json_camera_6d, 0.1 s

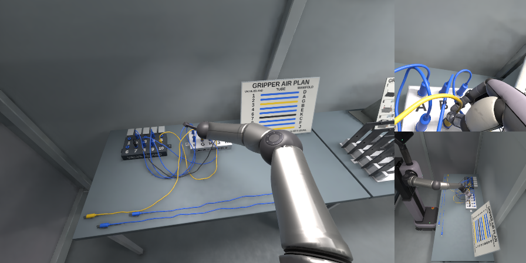R 26 20 817, -29 51 81, 56 -60 58, 0, tips 15 33 104, 15 45 105, 5 38 53, -8 35 48. Base. Camera 679, 0 -70 -72
{"arm": {"position": [0.026, 0.020, 0.817], "rotation": [-0.778, -0.617, 0.115, 0.559, -0.597, 0.576], "gripper": 0.000, "thumb": [0.015, 0.033, 0.104], "index": [0.015, 0.045, 0.105], "middle": [0.005, 0.038, 0.053], "ring": [-0.008, 0.035, 0.048]}, "base": [0.000, 0.000, 0.000]}

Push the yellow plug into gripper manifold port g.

{"arm": {"position": [0.026, 0.026, 0.821], "rotation": [-0.784, -0.609, 0.124, 0.554, -0.595, 0.582], "gripper": 0.000, "thumb": [0.014, 0.041, 0.101], "index": [0.016, 0.037, 0.102], "middle": [0.005, 0.038, 0.053], "ring": [-0.008, 0.036, 0.047]}, "base": [0.000, 0.000, 0.000]}
